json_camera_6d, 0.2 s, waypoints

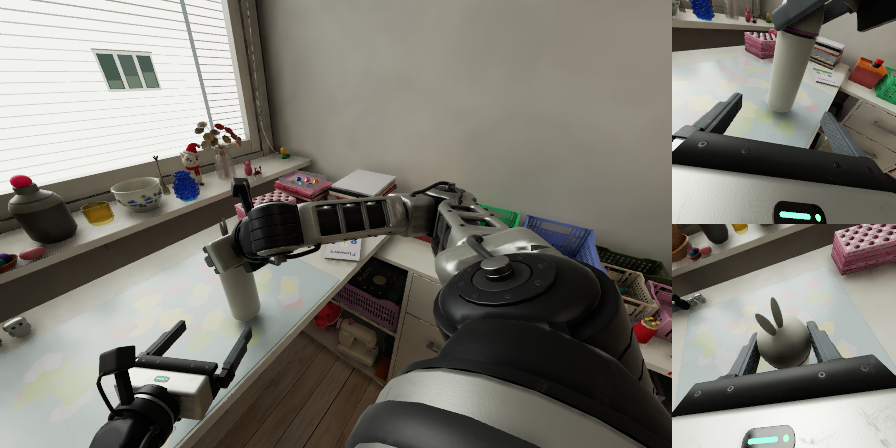R -204 53 478, -61 22 76, 66 -39 64, 62. L -211 185 426, 10 -33 94, 99 6 -9, 110. Camera 473, 0 -86 -51
{"right": {"position": [-0.204, 0.053, 0.478], "rotation": [-0.437, -0.895, -0.088, 0.660, -0.386, 0.645], "gripper": 0.062}, "left": {"position": [-0.211, 0.185, 0.426], "rotation": [0.024, -0.943, -0.331, 0.994, 0.057, -0.091], "gripper": 0.110}}

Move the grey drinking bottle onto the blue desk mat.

{"right": {"position": [-0.205, 0.069, 0.485], "rotation": [-0.436, -0.896, -0.089, 0.657, -0.384, 0.649], "gripper": 0.052}, "left": {"position": [-0.210, 0.188, 0.438], "rotation": [0.019, -0.946, -0.324, 0.996, 0.048, -0.080], "gripper": 0.110}}
